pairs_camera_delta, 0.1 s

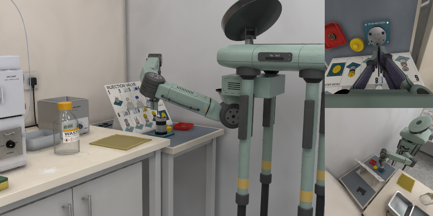R -39 -7 2026, 0 99 17, -67 12 -74, 3. Base. Camera 477, 0 -99 -16

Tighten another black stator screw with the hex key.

position x=-1 y=+2 z=-11 rotation rx=+0.0 ry=-27.9 rz=-5.2 grip=-3 | base forward=+0 left=+0 turn_left=+0.0
